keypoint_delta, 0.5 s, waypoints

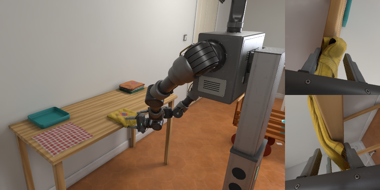R -8 684 1339, -99 13 -10, 14 98 -11, 51. L -81 684 1251, -94 17 31, -14 -98 11, 51. Base. Camera 692, 1 36 93, 100 -3 0

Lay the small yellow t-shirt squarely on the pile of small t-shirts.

R501500499500509499498491501 L501500499500509499498491501 B500500500
